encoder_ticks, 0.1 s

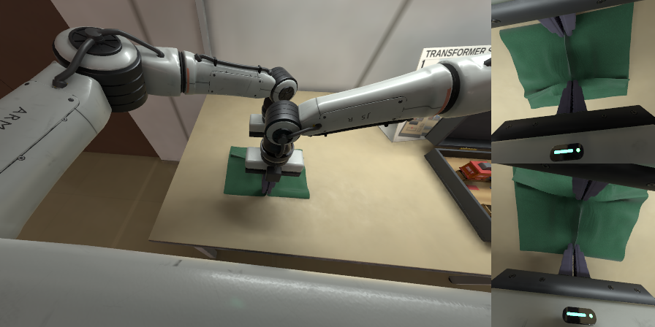R joints 101 17 -113 108 -86 68 -92, 377 -34 814, 1 1 -100, 1 -100 -1, 4. L joints 95 0 -110 68 103 -73 -114, 498 -34 815, 1 -1 -100, -1 100 -1, 2. Torso joints 309. Base. Head 6 54. Camera 141 7 1268, 58 6 -81, 10 -100 0
3199,2240,760,3280,1069,2817,998,4,3132,2046,792,2821,3219,1218,752,2,309,0,0,2048,2113,2667

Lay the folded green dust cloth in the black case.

3208,2242,768,3283,1084,2829,995,2,3141,2045,797,2823,3222,1206,756,0,308,0,0,2048,2113,2667
